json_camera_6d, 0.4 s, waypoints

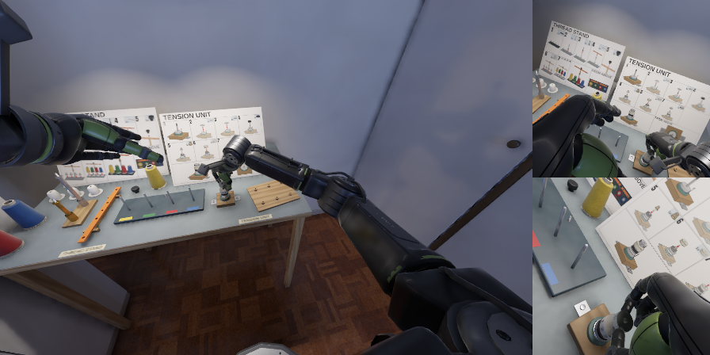R -160 34 665, 0 78 63, -68 -46 57, 10, tips 18 29 106, 18 64 108, 7 45 64, -10 42 58, -22 41 52. L -236 -58 342, 52 17 84, 74 39 -54, 96, tips 15 12 123, 21 -106 124, 4 -106 125, -13 -107 122, -28 -104 102. Camera 521, 0 -77 -63
{"right": {"position": [-0.160, 0.034, 0.665], "rotation": [-0.729, 0.433, -0.530, -0.685, -0.458, 0.567], "gripper": 0.010, "thumb": [0.018, 0.029, 0.106], "index": [0.018, 0.064, 0.108], "middle": [0.007, 0.045, 0.064], "ring": [-0.010, 0.042, 0.058], "little": [-0.022, 0.041, 0.052]}, "left": {"position": [-0.236, -0.058, 0.342], "rotation": [0.421, -0.904, -0.073, 0.743, 0.390, -0.544], "gripper": 0.096, "thumb": [0.015, 0.012, 0.123], "index": [0.021, -0.106, 0.124], "middle": [0.004, -0.106, 0.125], "ring": [-0.013, -0.107, 0.122], "little": [-0.028, -0.104, 0.102]}}

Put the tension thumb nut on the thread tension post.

{"right": {"position": [-0.160, 0.040, 0.669], "rotation": [-0.729, 0.438, -0.526, -0.685, -0.458, 0.567], "gripper": 0.000, "thumb": [0.018, 0.031, 0.105], "index": [0.019, 0.060, 0.106], "middle": [0.007, 0.045, 0.064], "ring": [-0.010, 0.042, 0.058], "little": [-0.021, 0.041, 0.052]}, "left": {"position": [-0.236, -0.058, 0.342], "rotation": [0.422, -0.904, -0.073, 0.743, 0.391, -0.543], "gripper": 0.096, "thumb": [0.015, 0.012, 0.123], "index": [0.021, -0.106, 0.124], "middle": [0.004, -0.106, 0.125], "ring": [-0.013, -0.107, 0.122], "little": [-0.028, -0.104, 0.102]}}
